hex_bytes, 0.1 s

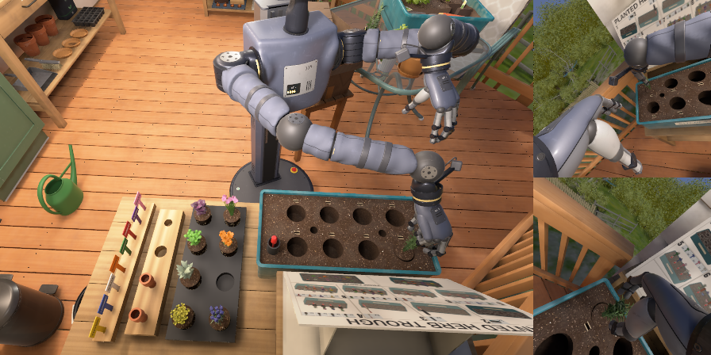R 436 673 287, -1 100 0, 44 0 -90, 50, tips 15 14 124, 24 79 125, 6 79 125, -10 40 59, -22 39 55. L 435 508 544, 0 100 0, -40 0 92, 96, tips 15 12 123, 21 -106 124, 4 -106 125, -13 -107 122, -28 -104 102. Base. Camera 1699, 3 82 57, 100 -4 0

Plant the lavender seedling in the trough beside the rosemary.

800800800800800800786800800800800800800800800800800800800800800800800800800800800800000800800800800800800800800800800800800800800800800800800
